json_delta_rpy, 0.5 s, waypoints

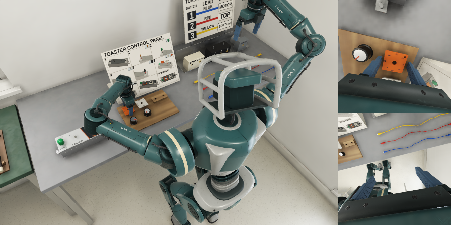R 336 -344 431, 0 0 -100, 0 -100 0, 110. L 510 215 29, 1 0 -100, 100 2 1, 69. Base. Camera -277 458 1016, 52 -34 -78, -51 -86 4

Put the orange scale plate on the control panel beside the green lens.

{"left": {"position": {"x": 0.0, "y": 0.0, "z": 3.7}, "grip": 0.43}, "base": {"forward": -0.1, "left": 0.1, "turn_left": 0.0}}
